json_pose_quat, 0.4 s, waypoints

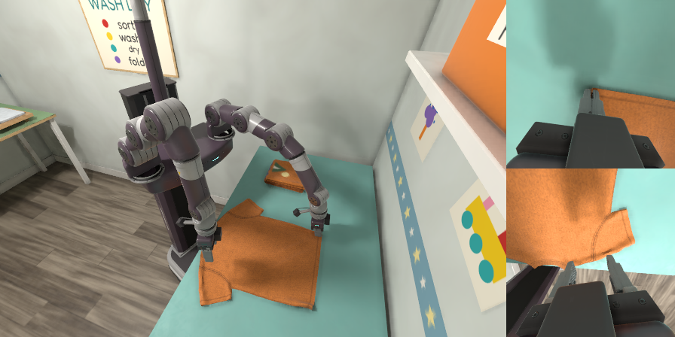R 392 -182 913, 0 0 -100, 64 -77 1, 59. L 614 226 798, 15 8 -99, 40 -92 -1, 3. Base. Camera 817 -429 1662, -52 58 -63, 74 67 0
{"right": {"position": [0.392, -0.182, 0.913], "rotation": [0.003, 0.941, 0.339, 0.001], "gripper": 0.059}, "left": {"position": [0.614, 0.226, 0.798], "rotation": [0.022, -0.975, -0.205, -0.080], "gripper": 0.003}, "base": [0.000, 0.000, 0.000]}

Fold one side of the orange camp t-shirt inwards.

{"right": {"position": [0.391, -0.181, 0.914]}, "left": {"position": [0.605, 0.242, 0.799], "rotation": [0.024, -0.967, -0.241, -0.079], "gripper": 0.005}, "base": [-0.009, 0.029, -0.072]}
